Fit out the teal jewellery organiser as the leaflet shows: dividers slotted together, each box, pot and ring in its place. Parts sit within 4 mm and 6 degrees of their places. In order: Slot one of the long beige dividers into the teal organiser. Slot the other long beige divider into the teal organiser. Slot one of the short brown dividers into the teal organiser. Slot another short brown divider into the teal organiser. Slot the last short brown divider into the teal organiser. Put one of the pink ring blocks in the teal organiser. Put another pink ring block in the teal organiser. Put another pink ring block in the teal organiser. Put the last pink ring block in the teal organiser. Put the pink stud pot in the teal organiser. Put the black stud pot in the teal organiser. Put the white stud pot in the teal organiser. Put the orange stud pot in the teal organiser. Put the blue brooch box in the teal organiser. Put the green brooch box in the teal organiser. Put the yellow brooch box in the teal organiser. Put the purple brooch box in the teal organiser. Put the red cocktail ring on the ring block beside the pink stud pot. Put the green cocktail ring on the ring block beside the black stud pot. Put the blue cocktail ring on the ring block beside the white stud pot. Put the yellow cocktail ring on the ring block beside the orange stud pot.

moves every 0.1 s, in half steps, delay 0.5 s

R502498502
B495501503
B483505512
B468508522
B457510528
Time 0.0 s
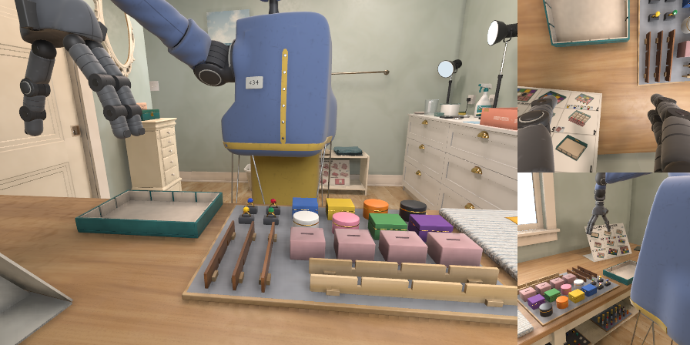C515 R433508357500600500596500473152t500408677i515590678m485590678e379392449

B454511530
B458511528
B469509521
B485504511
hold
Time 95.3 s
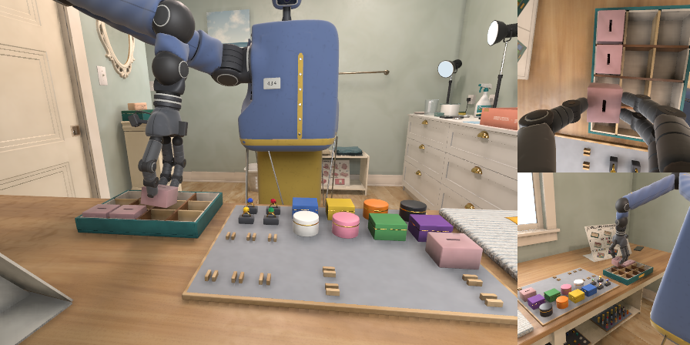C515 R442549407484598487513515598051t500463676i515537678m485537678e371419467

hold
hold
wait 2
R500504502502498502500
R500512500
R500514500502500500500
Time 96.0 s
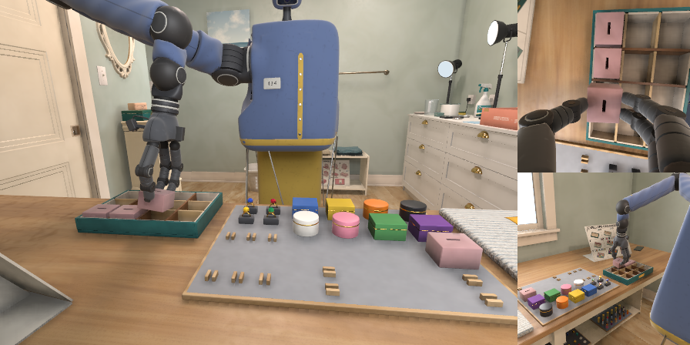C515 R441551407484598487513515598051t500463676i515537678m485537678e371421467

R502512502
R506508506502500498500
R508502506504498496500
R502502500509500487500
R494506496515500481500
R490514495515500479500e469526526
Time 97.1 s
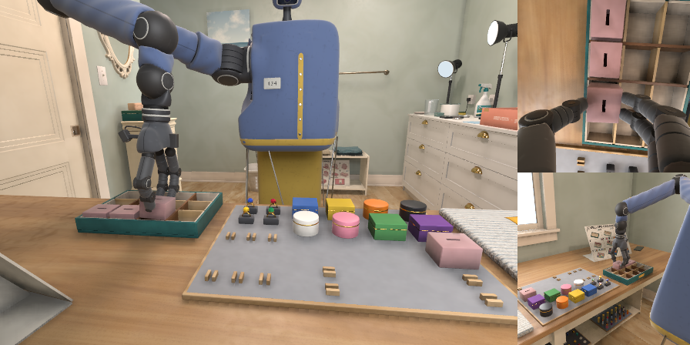C515 R440557407496600498513502599051t500463676i515537678m485537678e366427470

Rt500498500i500502500m500502500
Rt500497500i500503500m500503500
R502496502i500503500m500503500
hold
Rt500498500
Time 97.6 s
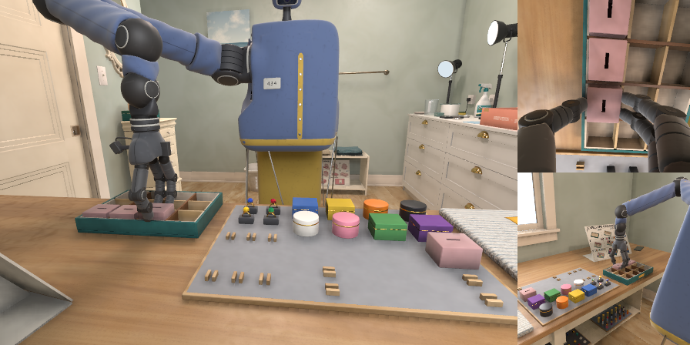C515 R439561406500600502513499599053t500462676i515538678m485537678e365430470

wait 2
R502478502
R508460500t500499500i500501500m500501500
R534456492
R565462484e538478464
R589478477e553482445
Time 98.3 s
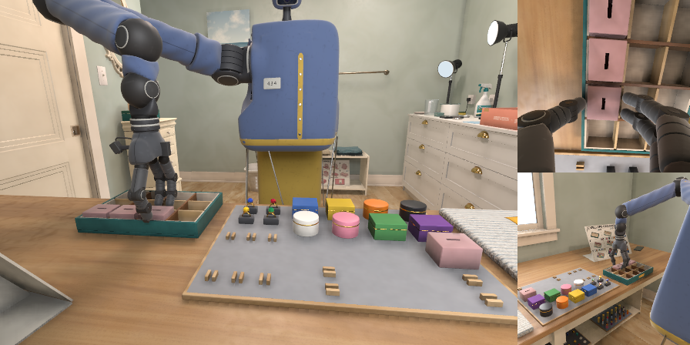C515 R439561406500600501513499599060t500458676i515541678m485541678e365430470

R601492474e562492434
R605498474e566500432
R603496472500500498500e570500436
R603498474e571502440
R605498474e577506439
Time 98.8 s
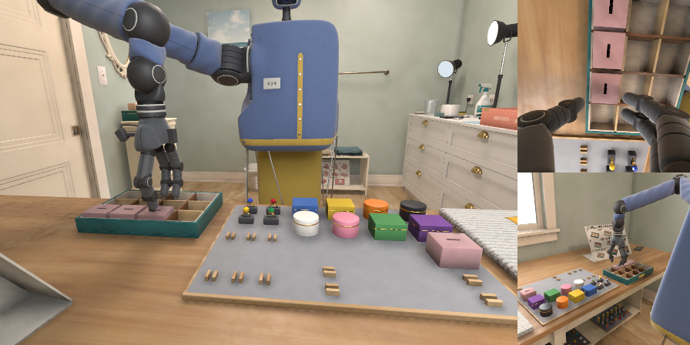C515 R448552403500600501513499599062t500457676i515542678m485542678e373424463

R605498474e577506443
R605496474e579506447
R603498474e581508449
R603498474498500500500
R605496474
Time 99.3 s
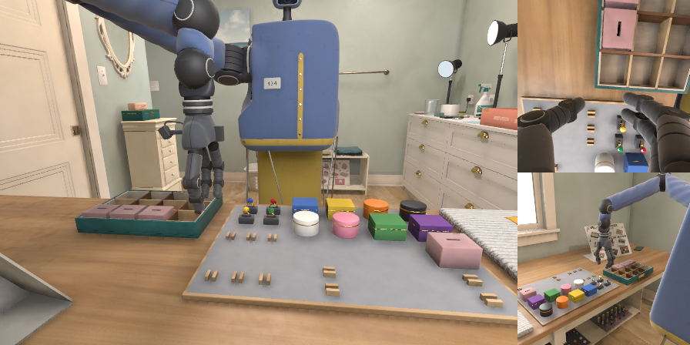C515 R476552395500600502513498599062t500457676i515542678m485542678e394423444

R605498474
R605498474498500498500e586508465
R605498474
R603496474
R603498474
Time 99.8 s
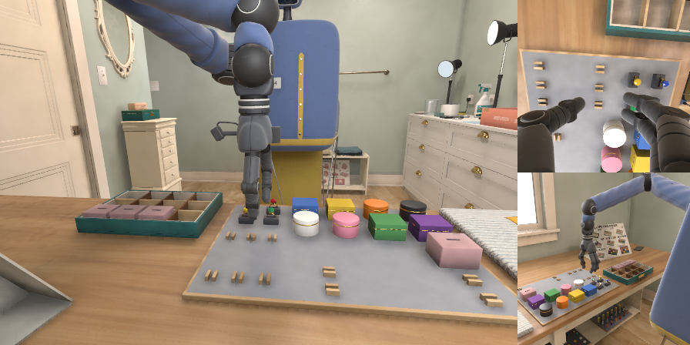C515 R502552388500600502513498599062t500457676i515542678m485542678e413423432

R605498474
R605500474e601514480
R605498474e601510486
R605496474e600512490
R603498474
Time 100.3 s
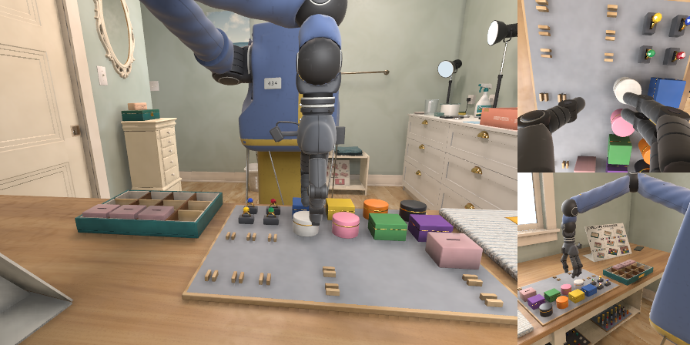C515 R533552379500600501513499599062t500457676i515542678m485542678e444427421

R601498474
R593498476
R581500479
R561500484
R543498489
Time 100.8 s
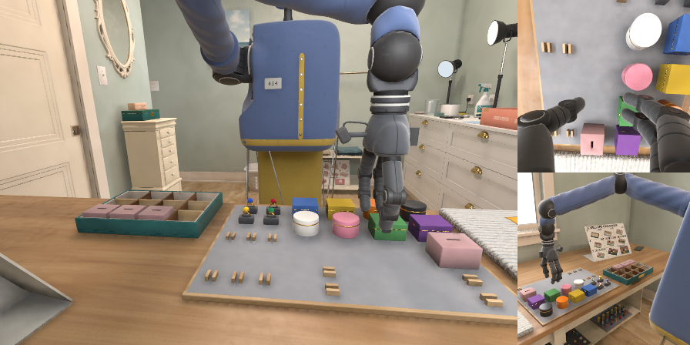C515 R559552371500600501513499599062t500457676i515542678m485542678e467429417

R526496494
R514498499
R508498500
hold
hold
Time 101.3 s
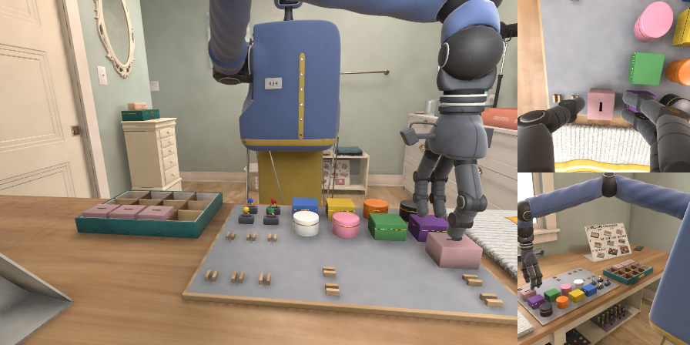C515 R582553364500600501513499599062t500457676i515542678m485542678e492433417

hold
hold
hold
hold
hold
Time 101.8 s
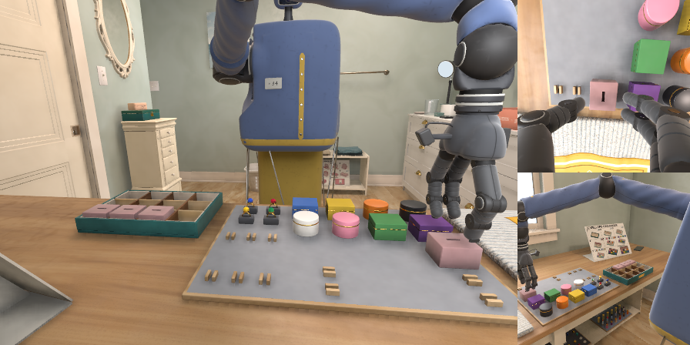C515 R586553363500600500513500599062t500457676i515542678m485542678e497434418

hold
hold
R498498502
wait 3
R500508502
R500520502
R500528502498500500500
R498532502
R498528502
R498520502t500504500i500497500m500496500
